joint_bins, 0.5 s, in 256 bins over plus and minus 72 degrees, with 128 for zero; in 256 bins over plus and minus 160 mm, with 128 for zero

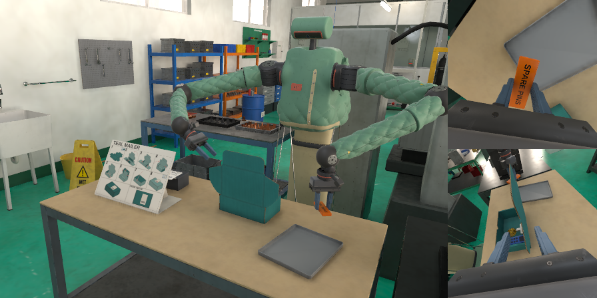R joints 65 59 -79 99 128 -51 -70, 765 -229 267, 1 83 -56, 100 -4 -4, 50. L joints 86 50 -112 101 81 -66 87, 760 301 146, 1 1 -100, 57 -82 0, 35. Torso joints 854. Base. Camera 2020 575 745, -83 -48 -29, -51 86 2

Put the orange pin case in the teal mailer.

128 128 128 128 128 128 128 116 130 123 125 140 123 127 109 59 126 128 128 128
